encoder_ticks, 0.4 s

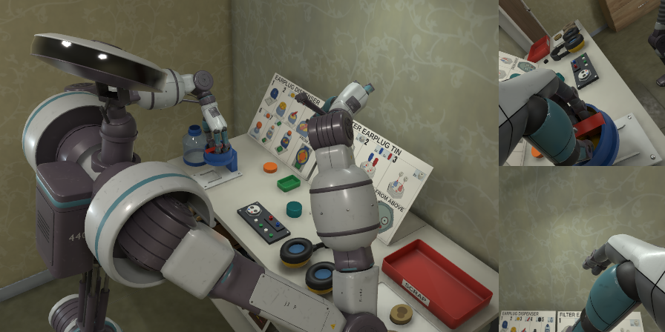R joints 56 35 -18 134 40 -71 71, 641 -69 561, 40 74 -55, 89 -15 43, 119, tips 21 -14 152, 30 130 154, 6 130 155. L joints 60 66 -51 78 113 -81 -88, 619 500 134, -1 -3 -100, 0 100 -3, 30, tips 21 -32 153, 34 -84 155, 9 -82 153. Torso joints 535. Camera -253 -874 1193, 49 65 -58, 80 -60 0
2688,2441,1846,3567,2506,1243,2852,119,21,-14,152,30,130,154,6,130,155,2732,2801,1464,2935,3338,1123,1045,30,21,-32,153,34,-84,155,9,-82,153,535

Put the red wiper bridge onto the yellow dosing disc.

2688,2441,1846,3567,2506,1244,2851,119,21,-14,152,30,130,154,6,130,155,2733,2799,1464,2936,3336,1124,1048,17,22,-39,151,33,-80,154,9,-81,153,534
